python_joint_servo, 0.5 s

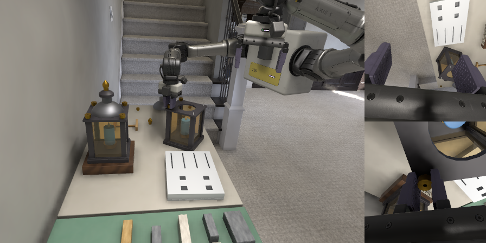R joints 82 22 -87 89 82 -90 -152, 553 -62 205, 0 0 -100, -63 78 0, 20. L joints 121 58 -97 92 107 -109 86, 498 383 483, 0 0 -100, 77 -64 0, 94. Torso joints 394. Base. Camera 950 861 603, -41 -80 -43, -90 42 7
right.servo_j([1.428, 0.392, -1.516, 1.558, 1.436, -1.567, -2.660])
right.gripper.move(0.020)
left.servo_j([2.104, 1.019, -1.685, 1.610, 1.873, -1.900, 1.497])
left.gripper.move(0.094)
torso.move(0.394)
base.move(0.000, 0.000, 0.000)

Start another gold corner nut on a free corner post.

right.servo_j([1.392, 0.392, -1.469, 1.556, 1.406, -1.601, -1.625])
right.gripper.move(0.016)
left.servo_j([2.102, 1.021, -1.685, 1.613, 1.872, -1.898, 1.498])
torso.move(0.396)
